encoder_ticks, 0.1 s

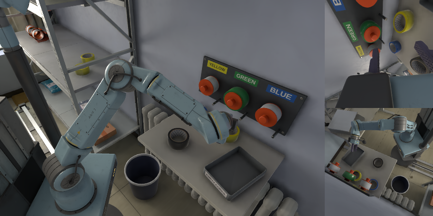R joints -43 41 -70 96 74 99 -52, 659 137 250, 52 72 -46, -17 -44 -88, 72. Torso joints 434. Base. Camera 419 -417 746, -1 77 -63, 100 2 1
1556,2513,1247,3135,2889,3170,1456,72,434,0,0,2048

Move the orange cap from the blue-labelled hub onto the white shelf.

1552,2519,1233,3139,2913,3169,1448,72,434,0,0,2048
